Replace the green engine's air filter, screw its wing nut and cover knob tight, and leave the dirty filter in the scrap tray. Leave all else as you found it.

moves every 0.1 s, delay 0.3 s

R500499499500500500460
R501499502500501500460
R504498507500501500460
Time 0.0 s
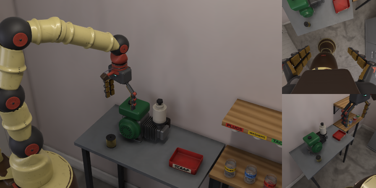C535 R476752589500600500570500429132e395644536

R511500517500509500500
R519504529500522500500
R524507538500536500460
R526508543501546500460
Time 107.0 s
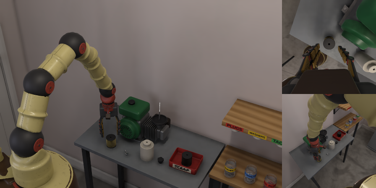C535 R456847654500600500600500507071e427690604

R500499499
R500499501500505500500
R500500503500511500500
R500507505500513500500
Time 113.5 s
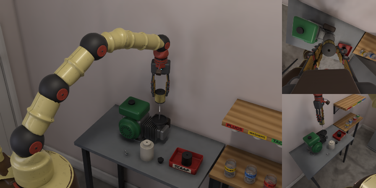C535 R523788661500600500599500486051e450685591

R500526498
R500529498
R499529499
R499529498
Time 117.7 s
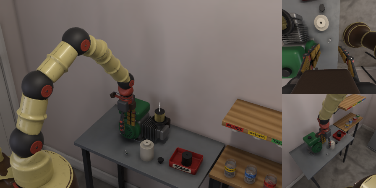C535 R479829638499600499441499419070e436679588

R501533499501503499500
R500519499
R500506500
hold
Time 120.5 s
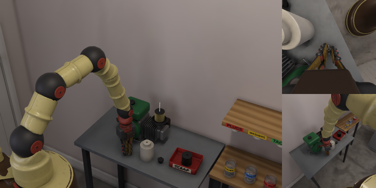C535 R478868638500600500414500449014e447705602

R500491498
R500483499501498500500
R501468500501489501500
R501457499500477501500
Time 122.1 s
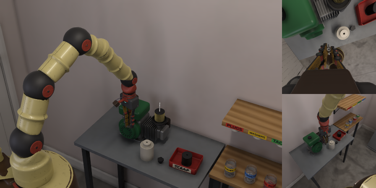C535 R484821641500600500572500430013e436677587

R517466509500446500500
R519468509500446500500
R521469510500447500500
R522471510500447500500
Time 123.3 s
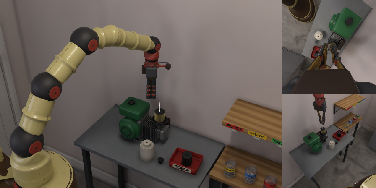C535 R513787656500600499492501600013e442677586

R507522502501488499500
R502512499
R499504498
hold
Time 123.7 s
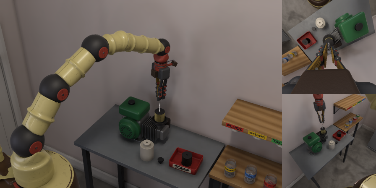C535 R523795661499600499445500584013e451688592

hold
hold
hold
hold
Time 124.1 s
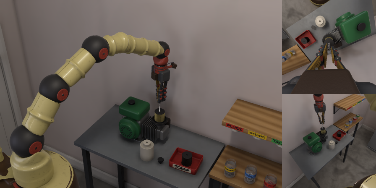C535 R523797661500600500444500583013e451689593

R498502497
R497506497
R498508498
R500506499
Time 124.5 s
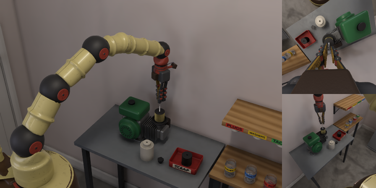C535 R523797661500600500445500583013e451689593

R500504499
hold
hold
hold
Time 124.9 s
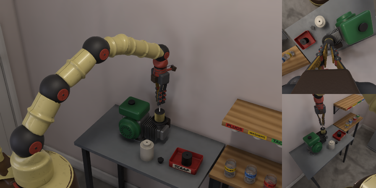C535 R522801661500600500445500583013e452690593

hold
R500504498
R500511498
R501517498
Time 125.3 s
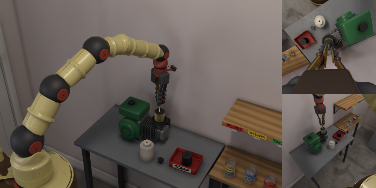C535 R522801661500600500445500583013e452690593

R501519499
R501517499
R501513499
R501509499
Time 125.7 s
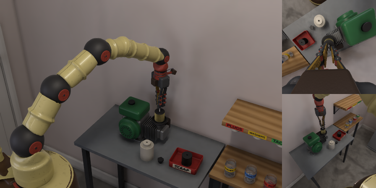C535 R522807661500600500445500583013e453692594

R501505499
R501502499
R501501499500503500500
R501501499500517500500
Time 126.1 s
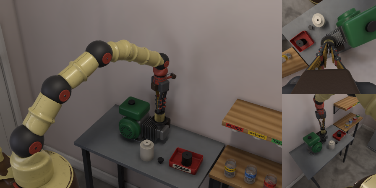C535 R522812661500600500445500583013e454696596

R501501499500534499500
R501501499500548499500
R502501498500556500500
R502501498500559500500
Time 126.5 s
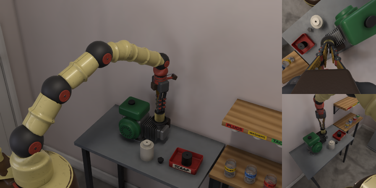C535 R522812661499600500454500589013e454696596

R501501498500559499500
R501501498500559499500
R501501498500560500500
R501501498500560500500
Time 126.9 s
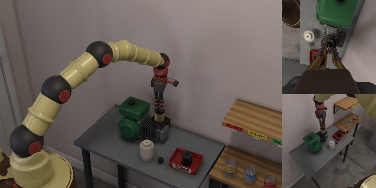C535 R523812661500600500539500592013e455696596

R501501498500560500500
R501501498500560500500
R501501498500560500500
R500501498500560500500
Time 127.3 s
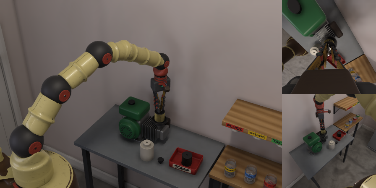C535 R523812661500600500596500528013e454696596

R500501498500560500500
R500501498500560500500
R500501498500560500500
R500501498500560500500
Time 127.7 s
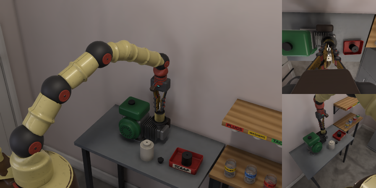C535 R523812661500600500582500443013e454696596

R500501498500560500500
R500501498500560500500
R500501499500559500500
R500501499500559500500
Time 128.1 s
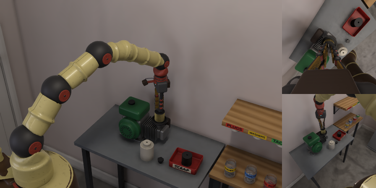C535 R523812661500600500508500400013e454696596

R500501499500560500500
R500501499500560500500
R500501499500560500500
R500501499500560499500
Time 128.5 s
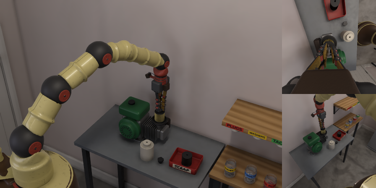C535 R523812661500600500428500430013e454696596

R501500499500559499500
R501500499500553500500
R501500499500543500500
R501500499500525499500
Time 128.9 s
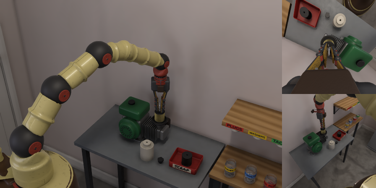C535 R522813661500600500400500501013e454696596

R501500499500509499500
hold
hold
R501500499500500500536
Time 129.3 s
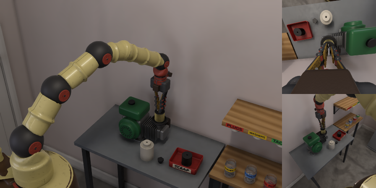C535 R522813661500600500419500559013e454696596

Re504502504
R501500499501499499500
R501500499501498499500
R500499498500496500500
R499497497500492500500
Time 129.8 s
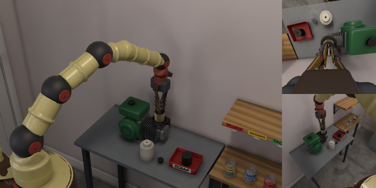C535 R522813661499600500419500559013e455696596

R499497497500480500500
R499497498500467500500
R499498499500455500500
R500499499501448500500
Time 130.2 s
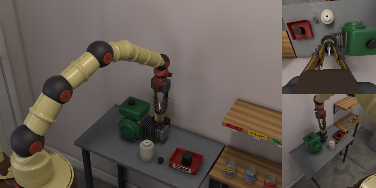C535 R523813661500600500415500553037e454696596

R500499498501445500500
R500498497500444500500
R500498498500444500500
R499498498500444500500
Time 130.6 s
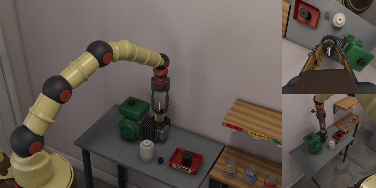C535 R523813661500600500400500494049e454696596

R500499498500445500500
R500498498500445500500
R500498498500444500500
R500498499501444500500
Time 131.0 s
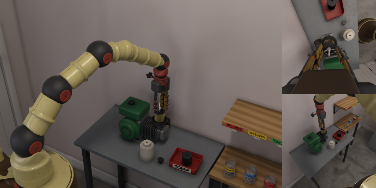C535 R523813661500600500430500428049e454696596

R500499499501445500500
R500498498500445500500
R500498498500444500500
R500498499500444500500
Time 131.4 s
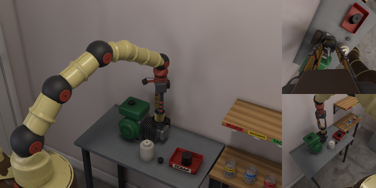C535 R523813661500600500517500401049e454696596

R500499499500444500500
R499499499500444500500
R499498498500445500500
R499498498500445500500
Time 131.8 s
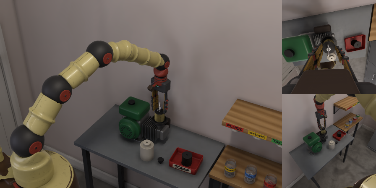C535 R523813661500600500584500446049e454696596

R500498499501444500500
R500498499501444500500
R500498498500445500500
R499498498500445500500
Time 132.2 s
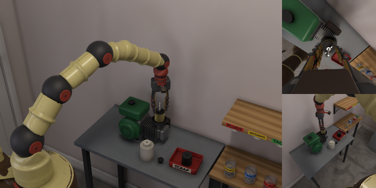C535 R523813661500600499596500526049e454696596

R499498499501444500500
R500498499501445500500
R500498498500451500500
R499498498500460500500
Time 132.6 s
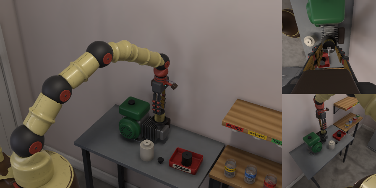C535 R523813661500600500545500589049e454696596

R499498499501477500500
hold
hold
hold
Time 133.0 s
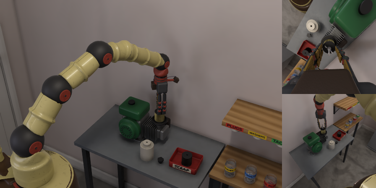C535 R523813661500600500481500598049e454696596

R500498498500500500460
R500498498500500500460
R500499499500500500460
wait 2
R499498498500500500460
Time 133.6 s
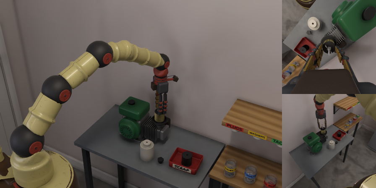C535 R523813661500600500468500595049e454696595

R499498498500500500465
hold
hold
hold
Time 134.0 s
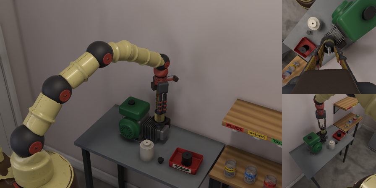C535 R523813661500600500468500595034e454696596

hold
hold
hold
hold
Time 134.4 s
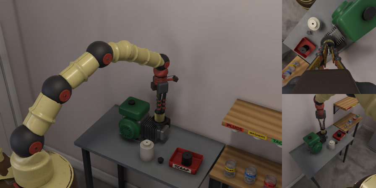C535 R523813661500600500468500595014e454696596

R500497498500509499500
R500497498500525499500
R501497498500539500500
R501498498500549500500
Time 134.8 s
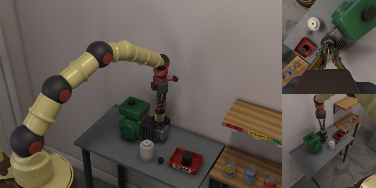C535 R523813661500600500468500595013e454696596

R501498498500555500500
R501498498500557500500
R500498498499557500500
R500498498499556500500
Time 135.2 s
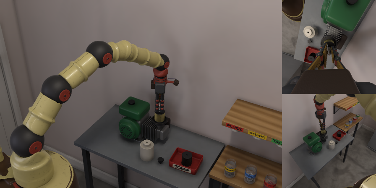C535 R523813661500600500510500599013e454696595

R500498498500556500500
R500498498500557500500
R500498498500557500500
R500498498500556500500
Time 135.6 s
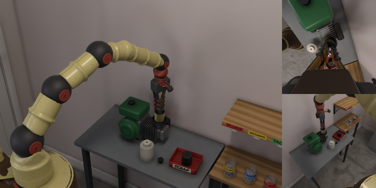C535 R523813661500600500587500550013e454696596

R500498498500556500500
R500498498500557500500
R500498498500557500500
R500498498500557500500
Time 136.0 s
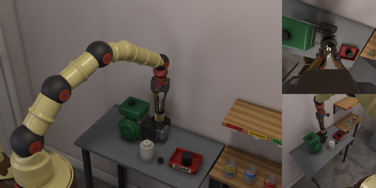C535 R523813661500600500595500468013e454696596

R500498498500556500500
R500498498500556500500
R500498498500557500500
R500498498500557500500
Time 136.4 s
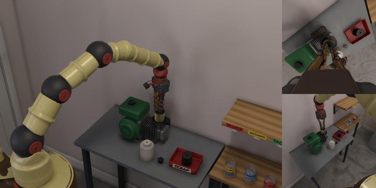C535 R523813661500600500538500408013e454696596

R500498498500556500500
R500498498500556500500
R500498498500557500500
R500498499500557500500
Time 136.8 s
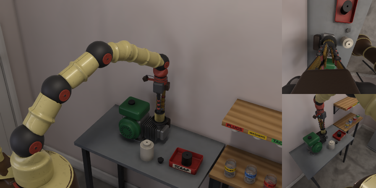C535 R523813661500600500466500406013e454696596

R500498499500557500500
R500498499500556500500
R500498499500552500500
R500498499500546500500
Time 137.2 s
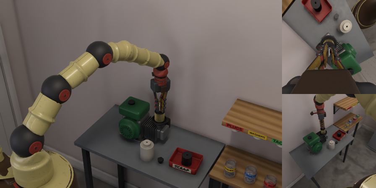C535 R522814661500600500407500463013e454696595

R500498498500533500500
R500498498500515500500
hold
hold
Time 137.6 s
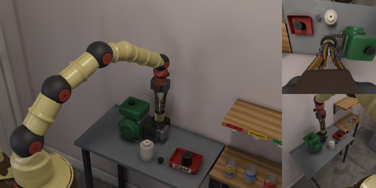C535 R522814661500600500412499548013e454696595

R500498498500500500536
hold
R500498498500499500500
R500498498500498500500
R500498498500496500500
R500498499500492500500
